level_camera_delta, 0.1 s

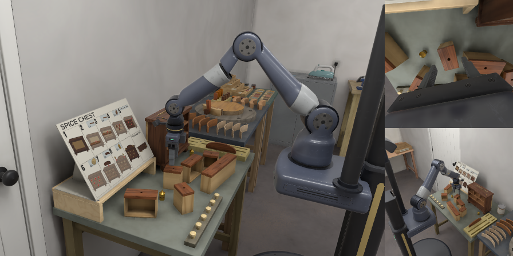R -47 551 1121, 0 100 1, 16 -1 99, 63. Base. Camera 685, 2 35 94, 100 -5 0

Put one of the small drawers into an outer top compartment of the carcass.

R500505500499500499500 B500500500
